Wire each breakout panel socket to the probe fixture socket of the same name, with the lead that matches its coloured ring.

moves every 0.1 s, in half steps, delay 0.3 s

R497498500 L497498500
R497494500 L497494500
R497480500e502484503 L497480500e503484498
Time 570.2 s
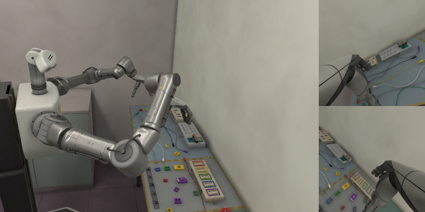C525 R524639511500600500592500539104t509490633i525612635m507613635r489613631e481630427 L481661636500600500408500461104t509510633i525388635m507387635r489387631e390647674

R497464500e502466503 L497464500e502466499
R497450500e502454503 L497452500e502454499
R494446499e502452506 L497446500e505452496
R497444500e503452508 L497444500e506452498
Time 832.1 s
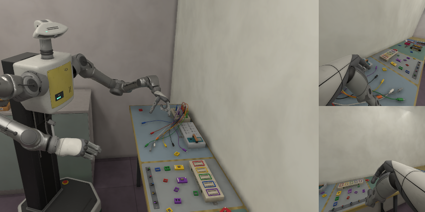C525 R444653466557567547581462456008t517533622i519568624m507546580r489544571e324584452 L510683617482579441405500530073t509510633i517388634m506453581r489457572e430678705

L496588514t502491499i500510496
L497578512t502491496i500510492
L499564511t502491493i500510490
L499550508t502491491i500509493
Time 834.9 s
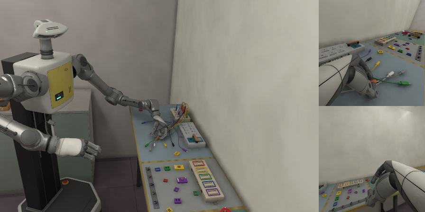C525 R444654466557567547581462456008t517533622i519568624m507546580r489544571e324584452 L508721605474579444407496537004t517464622i519434624m507453580r489457571e425692692

Lt501495500i501505500
Lt501495500i501505500
Lt500498500i500505500
Lt500495498i500505497
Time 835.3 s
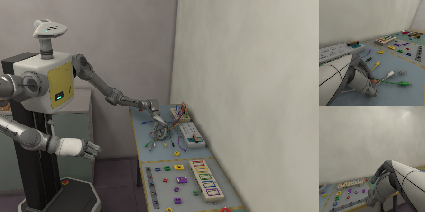C525 R444654466557567547581462456008t517533622i519568624m507546580r489544571e324584452 L508721605474579444407496537000t518460622i519438624m507453580r489457571e425692692

Lt501494497i501505496m500500498r500500498
Lt501491497i501508496m500500497r500500497
L497496502t501490497m500500496r500500497
L495490504t501490497i502510496m500500497r500500497
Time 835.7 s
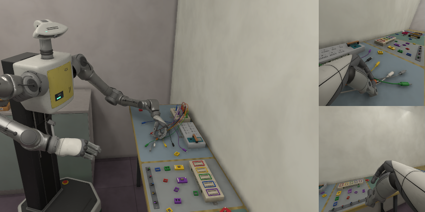C525 R444654466557567547581462456008t517533622i519568624m507546580r489544571e324584452 L508721605474579444407496537000t518459623i519439624m507453580r489457571e425692692

L488486507t501489496i502511495m500500497r500500497
L474486516t501488495i502512494m500500497r500500497
L465494520498500501500t502487494m500500497r500499497
L464502519t502486494i503512493m500500497r500499497
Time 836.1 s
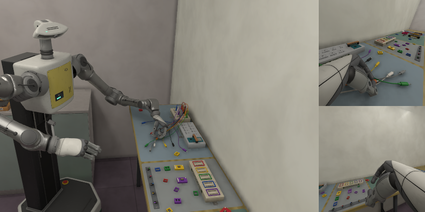C525 R444654466557567548581462456008t517533622i519568624m507546580r489544571e324584452 L507720605474579444407496537000t518459623i519440625m507453575r489457566e424691693

L473508514t502486494m500500497r500499497
L488510507t501487494m500500497
L498510504
Lt501488495i500513493m500499498r500499499
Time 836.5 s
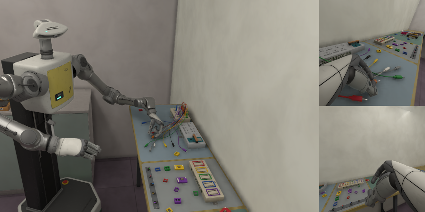C525 R444653466557567547581462456008t517533622i519568624m507546580r489544571e324584452 L501719608474579444407496537000t518459623i520440625m507453572r489456563e420692697

hold
Lt502485493i501515491m500499499r500498499
Lt503482491i503518489
Lt502482491
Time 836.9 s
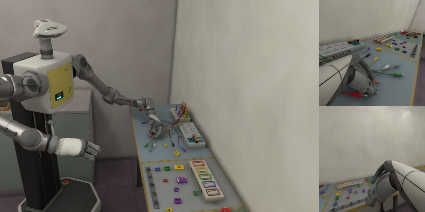C525 R444654466557567547581462456008t517533622i519568624m507546580r489544571e324584452 L500721609474579444407496537000t518459623i520440625m507452568r489454561e418693698

Lt501491497i501509496
Lt500500501i501500500r500501500
Lt500501500i501499500
hold
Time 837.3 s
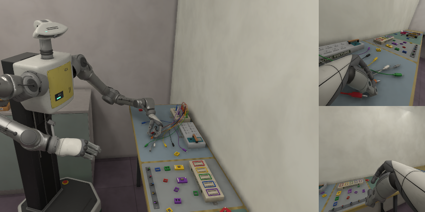C525 R444654466557567547581462456008t517533622i519568624m507546580r489544571e324584452 L500721609474579444407496537000t518459623i519440625m507452568r489453560e418693698

Lt500502499i500498500
L498500501i499497500
Lt499505500i499494500m500501501r500500501
Lt499507500i499493499m500501506r500501505
Li499495499m500502508r500501506
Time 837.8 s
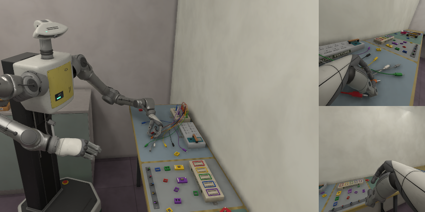C525 R444654466557567547581462456008t517533622i519568624m507546580r489544571e324584452 L500721609474579444407496537000t518460623i520438625m507452568r489454560e418693698

Lm500501508r500501506
Lm500500506r500501505
Lr500501504
Lr500501503
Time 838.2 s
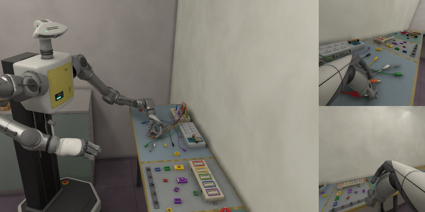C525 R444654466557567547581462456008t517533622i519568624m507546580r489544571e324584452 L500721609474579444407496537008t517466623i519431624m507453574r489455565e418693698

Li500501500
L498494501
L498488501
L502486512500500497500
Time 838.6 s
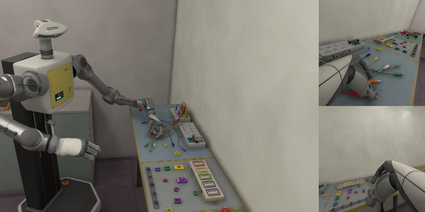C525 R444654466557567547581462456008t517533622i519568624m507546580r489544571e324584452 L500721609474579444407496537009t517468623i518431624m507453579r489457571e418693698

L508486527499500496500m500500501
L510488535496500495500
L509488531496500495500
L506492521
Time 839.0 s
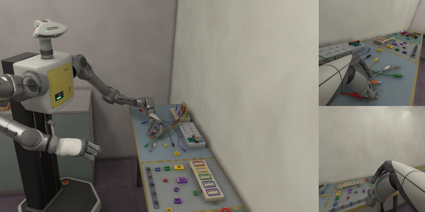C525 R444654466557567548581462456008t517533622i519568624m507546580r489544571e324584452 L501719610475579444407497537009t517468623i518431624m507453580r489457571e418692699

hold
hold
L498498501
hold
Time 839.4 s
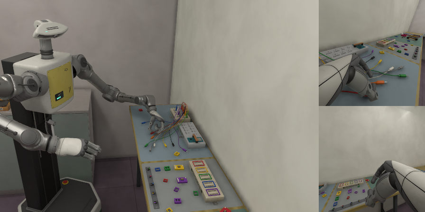C525 R444654466557567547581462456008t517533622i519568624m507546580r489544571e324584452 L503717615477579443407500537009t517468623i518431624m507453580r489457571e418690703

L497500500500502500500
L494504489500508500500
L493506478500514500500
L492510473499516498500
L493514478500514497500
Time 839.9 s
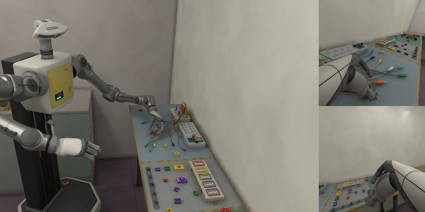C525 R444653466557567547581462456008t517533622i519568624m507546580r489544571e324584452 L503718615476579443408500538009t517468623i518431624m507453580r489457571e418690702

L493516485500508500500
L495514491
L498510497
L498508501
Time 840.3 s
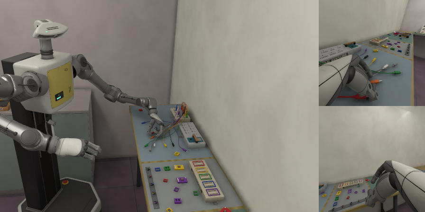C525 R444654466557567547581462456008t517533622i519568624m507546580r489544571e324584452 L501721610471579446412500548009t517468623i518431624m507453580r489457571e421689700

hold
hold
hold
Lt500498500i500502500
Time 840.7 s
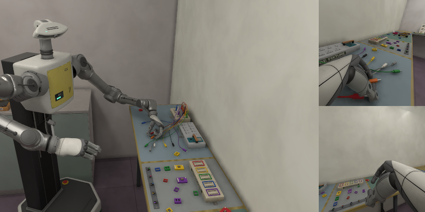C525 R444653466557567547581462456008t517533622i519568624m507546580r489544571e324584452 L501723609470579446412500548009t517467622i518431624m507453580r489457571e421690699

Lt501495500i500505500
hold
Lt501495500i501505500
Lt501495500i501505500
Li501505500
Lt500499500i500501500
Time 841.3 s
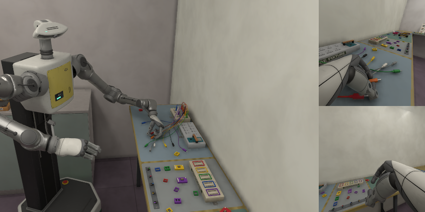C525 R444654466557567547581462456008t517533622i519568624m507546580r489544571e324584452 L501723609470579446412500548003t517464622i518435624m507453580r489457571e421690699

Lt501491497i502510495m500500498r500500498
Lt502482492i503518489m500500496r500500497
Lt502477489i504522486r500500497
L498498501t502478490i503520487m500500496r500500497
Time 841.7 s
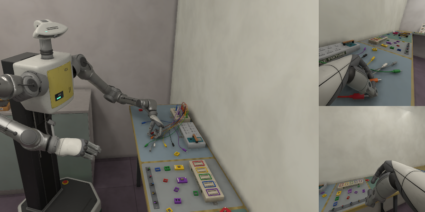C525 R444654466557567547581462456008t517533622i519568624m507546580r489544571e324584452 L501723609470579446412500548000t518461622i519438624m507453580r489457571e421690699

L498492501t502479491i503519488m500500497r500500497
L498482501t502481492i503518490m500500497r500500497
L498472501t501486495i502513493m500500497r500499497
L498468501t501490496i502510495m500500497r500499497
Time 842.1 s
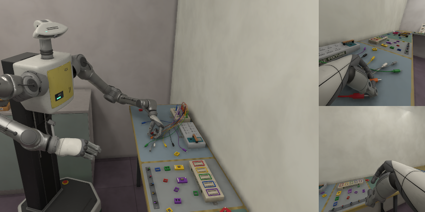C525 R444654466557567547581462456008t517533622i519568624m507546580r489544571e324584452 L501723609470579446412500548000t518460622i520440623m507453575r489457567e421690699

L498468501t501489496m500500497r500499497
L500472503t501489496i502510495m500500497r500499497
L500482503t501489496m500499498
hold
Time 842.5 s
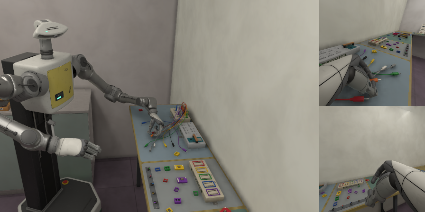C525 R444653466557567547581462456008t517533622i519568624m507546580r489544571e324584452 L501718608470579446412500548000t518460622i519440623m507453572r489456563e422689700

Lt501489496m500499499r500498499
hold
L500492503502500499500
L505464506508500494500
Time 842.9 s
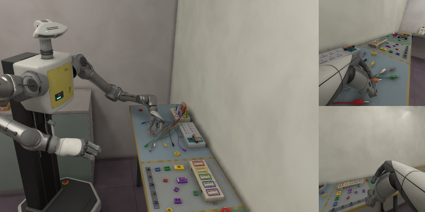C525 R444654466557567547581462456008t517533622i519568624m507546580r489544571e324584452 L501714609470579446412500548000t518460622i520440623m507452569r489455561e423688701

L513434513514500489500e527476504
L524416517523502484500t501488496i501511495
L533414522531502478500t501486495i502513493m500499500
L545422528536502474500t502483493i503515491
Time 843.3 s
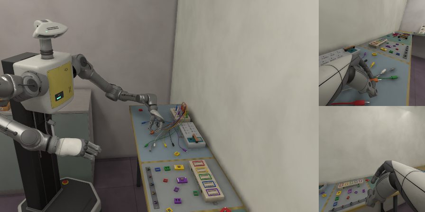C525 R444654466557567547581462456008t517533622i519568624m507546580r489544571e324584452 L501711609472581448412500548000t518460622i520440623m507452568r489453560e424687701

L553436532537502473500t502481492i504518490
L559452535539502472500t502483493i502516491m500500499
L563468537540500470500t501489496i500511494
L564480539540500470500t501489496
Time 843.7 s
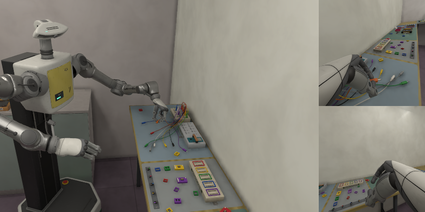C525 R444654466557567547581462456008t517533622i519568624m507546580r489544571e324584452 L509694614485593467413504549000t518460622i520440623m507451568r489453560e435676703

L564488539540502470500t502486495i502514493
L564494539542502469500t502484493i503516491
L565496537542500469500t502482492i502518489
L565498537540500470500t503479490i500520487
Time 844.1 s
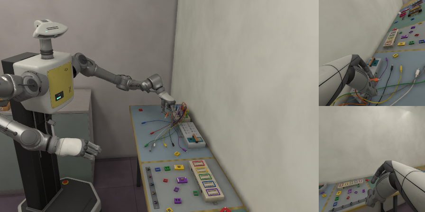C525 R444654466557567547581462456008t517533622i519568624m507546580r489544571e324583452 L524687623506600496415507551000t518460622i519440623m507451567r489453560e444666701

L568500541540502470500t504477489i502521486
L572504542540502470500t504477489
L573512544538502470500t504477489
L573530544534502473500t504477489
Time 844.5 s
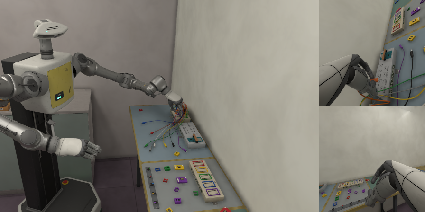C525 R444653466557567547581462456008t517533622i519568624m507546580r489544571e324583452 L540685633527592527417509554000t518460622i520440623m507451567r489453560e449661698

L569552542530502476500
R498498504 L548572531520502484500
L524578517511502491500
L508562507
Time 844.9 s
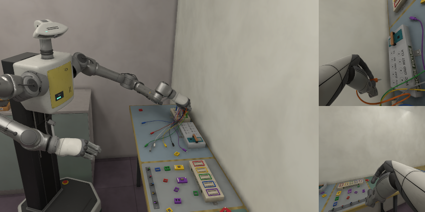C525 R444653466557567547581462456008t517533622i519568624m507546580r489544571e324583452 L559689644546571553419510558000t518460622i519440623m507451567r489453560e452662692

L500542503500500497500
L496526501t502479490i504519488e498508491
L497518502t502484494i503514492
L497510502t501489496i502510495
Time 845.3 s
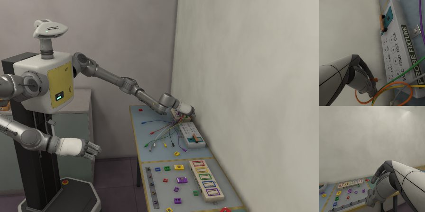C525 R445653466557567547581462456008t517533622i519568624m507546580r489544571e324583452 L565701647550564558420509559000t518460622i519440623m507451567r489453560e451667688

Lt501489496
L498500501t501489496
Lt501489496
L498498501500504500500
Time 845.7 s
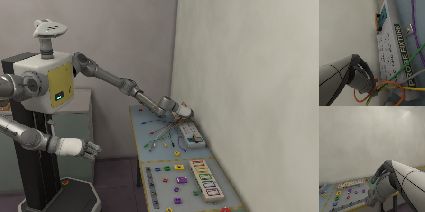C525 R444653466557567547581462456008t517533622i519568624m507546580r489544571e324583452 L565706647551564558420510559000t518460622i521440623m507451567r489453560e450668687

L498502501503512500500
L498504504504516499500
L499506506504510499500
L500506503
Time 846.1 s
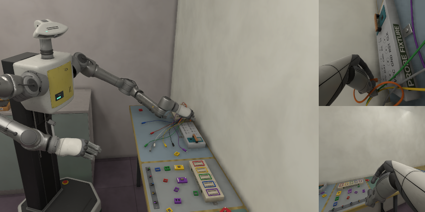C525 R444654466557567547581462456008t517533622i519568624m507546580r489544571e324583452 L565706647552564557421510560000t518460622i519440623m507451567r489453560e450668688

L498506501
L498506501
L498506501
L498506501
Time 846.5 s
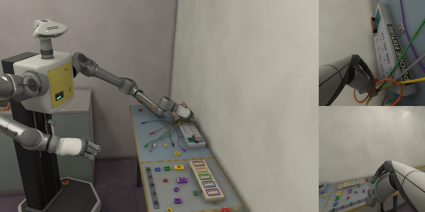C525 R444653466557567547581462456008t517533622i519568624m507546580r489544571e324583452 L565707647556562555426508566000t518460622i519440623m507451567r489453560e450668690

hold
Lt501488495i502512494
Lt501485494i502514492m500500501
Lt502483493i503516491
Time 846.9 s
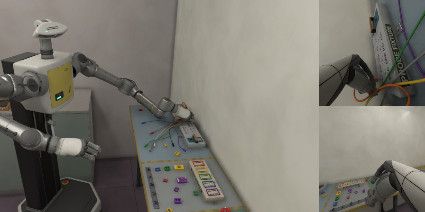C525 R444653466557567547581462456008t517533622i519568624m507546580r489544571e324583452 L565709647556562555425508566000t518460622i519440623m507451567r489453560e449669689

Lt502479491i504519489
L501506504497500500500t503477490i505521487
L501512507496500498500t502479490i504520488
L501514507496500495500t502477490i504521487
L502518506496500495500t503476489i505522486
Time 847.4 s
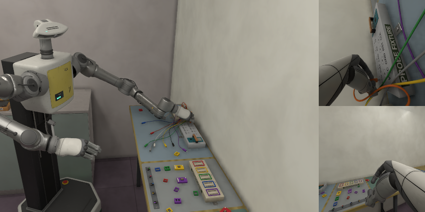C525 R444653466557567547581462456008t517533622i519568624m507546580r489544571e324583452 L565709647556562555425508566000t518460622i520440623m507451568r489453560e449669689

L501524504t503476489
L499528506t503476489
L503520508t503476489
Lt503476490
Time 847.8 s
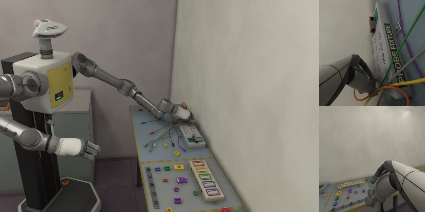C525 R444653466557567547581462456008t517533622i519568624m507546580r489544571e324583452 L566710647558562553426512566000t518460622i519440623m507451568r489453560e448671688

Lt503476490
Lt503476490
Lt503476490
L502514506t503476490
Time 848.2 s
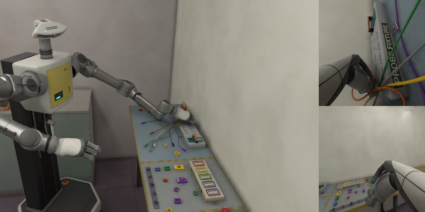C525 R444653466557567548581462456008t517533622i519568624m507546580r489544571e324584451 L566712648558562553426513566000t518460621i519440623m507451568r489453560e448672688

Lt503476490
L502516506t503476490
L501516504t503476490
Lt503476489
L501514504t503476489
L498506501502500503500t503476489
L496498501504500505500t503476490
L496494501504500505500t503476489
L496492501t503476489
Lt502479491i504519489
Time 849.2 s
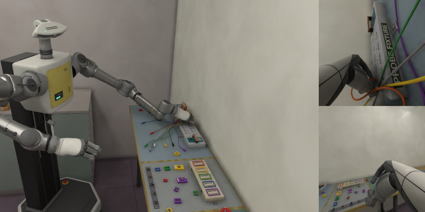C525 R444653466557567547581462456008t517533622i519568624m507546580r489544571e324584451 L566713648557562554426511566000t518460622i519440623m507451568r489453560e448672687

L497494500t502485494i503514493m500500499
L497494500t502484493i503515492
Lt502482492i502517490
Lt502479491i501520488
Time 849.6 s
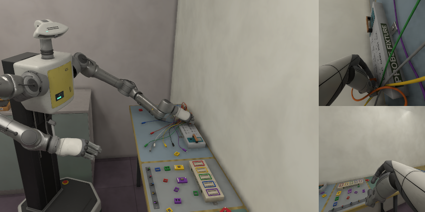C525 R445653466557567547581462456008t517533622i519568624m507546580r489544571e324583452 L565712647556563555426509566000t518460622i519440623m507451568r489453560e449670688

Lt502480491i502520488m500500501
L498500501t501486494i502514492m500501504r500502503
L498502501t500498498i500502498m500501506r500503507
Lt499505500i499495500m500503508r500504508
